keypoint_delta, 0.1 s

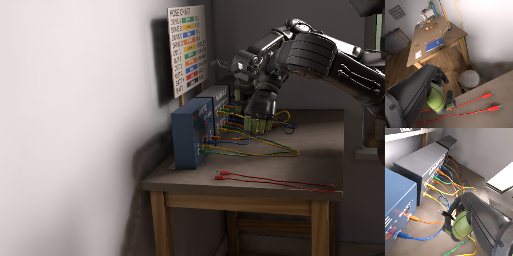R 136 376 1549, -20 98 4, 36 4 93, 0, tips 19 35 106, 19 55 108, 7 45 63, -10 43 56, -22 42 51. L 128 366 1221, -23 97 8, 31 -1 95, 9, tips 18 -30 106, 18 -65 108, 7 -43 74, -10 -40 66, -22 -39 59. Base. Camera 504, -2 26 97, 100 7 0

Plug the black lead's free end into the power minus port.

R481517487500499503497499495t501514492i503487491m500500500r500500500l501500500 L500500500502500505499500496t499500500i500500499m500500500r500500500l500500500 B500500500
